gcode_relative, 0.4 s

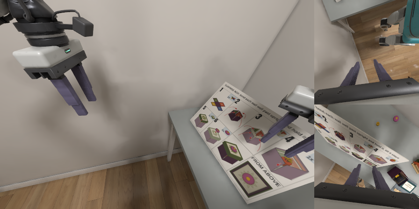R 353 -321 1021, 0 1 -100, -70 -71 0, 45. L 370 259 1101, 0 0 -100, -98 -18 0, 54. Base. Camera 153 11 1313, 75 10 -65, 13 -99 0

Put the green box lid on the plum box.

M100 (base) 1.8 -0.1 -12.9
